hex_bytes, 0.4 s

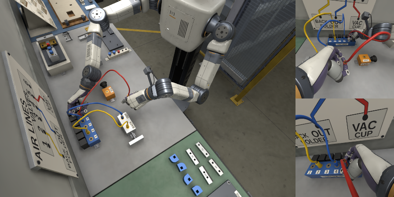R -318 783 355, 18 69 -70, -96 -2 -27, 2, tips 18 34 106, 19 58 109, 7 46 62, -10 43 56, -22 42 51. L -75 731 437, -43 76 48, 75 0 67, 3, tips 18 -34 107, 19 -57 109, 7 -45 62, -10 -43 56, -22 -42 51. Base. Camera 842, 3 86 51, 100 -4 0

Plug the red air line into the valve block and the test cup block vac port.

7C17F5844800800800FEA800800800800800800800800800800800800800800800800800800800800800FFF800800800800800800800800800800800800800800800800800800
